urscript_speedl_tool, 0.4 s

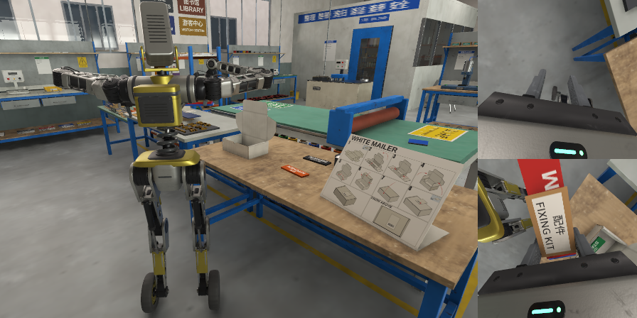R -187 228 1525, -24 97 1, 4 0 100, 55. L -623 308 1599, 0 95 31, 100 1 -1, 44. Base. Camera 576, 0 35 94, 100 1 0

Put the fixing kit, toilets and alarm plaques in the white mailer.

speedl(in_tool([0.000, 0.000, 0.000, 0.00, 0.00, 0.00]), a=5) # right
rq_move(151) # right
speedl(in_tool([0.000, 0.000, 0.000, 0.00, 0.00, 0.00]), a=5) # left
rq_move(153) # left
set_base([0.097, -0.011, -0.599])
